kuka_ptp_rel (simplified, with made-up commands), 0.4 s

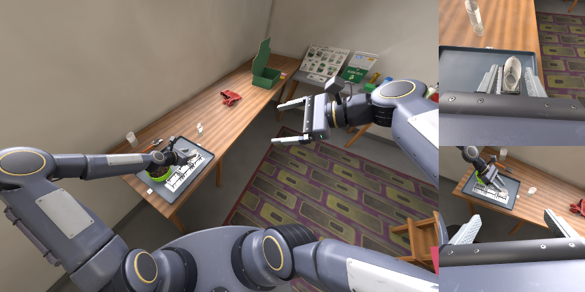R joints 0 -23 -14 106 27 70 83, 350 -230 433, 53 61 -59, 84 -42 33, 110. L joints 26 47 35 113 2 -9 117, 545 70 108, 57 -59 -58, -72 -70 0, 46. Torso joints 486. Base. Camera 49 11 719, 64 -13 -76, -17 -98 2

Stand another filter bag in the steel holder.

R: PTP_REL {A1 0.00, A2 0.06, A3 -0.01, A4 -0.04, A5 0.01, A6 -0.01, A7 -0.01}
L: PTP_REL {A1 -18.71, A2 1.92, A3 -14.81, A4 -11.71, A5 13.99, A6 -3.37, A7 3.73}
L: GRIP(51.6)
